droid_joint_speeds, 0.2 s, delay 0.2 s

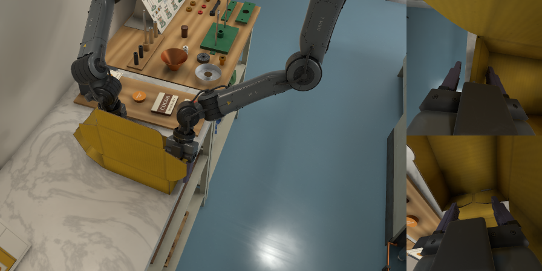R joints 47 18 -71 54 -65 -33 10, 501 -156 86, 0 0 -100, 98 20 0, 78. L joints 20 12 -69 67 15 -60 65, 471 73 34, 48 16 -86, 20 -98 -7, 59. Torso joints 671. Base. Camera 1053 523 1078, -56 -35 -75, -57 82 5

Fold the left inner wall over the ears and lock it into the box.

[0.00, 0.02, 0.00, 0.01, -0.01, 0.00, 0.00, 0.17, 0.00, -0.02, 0.03, 0.00, -0.03, -0.01, -0.01, 0.90, 0.000, 0.000, 0.000, 0.00]
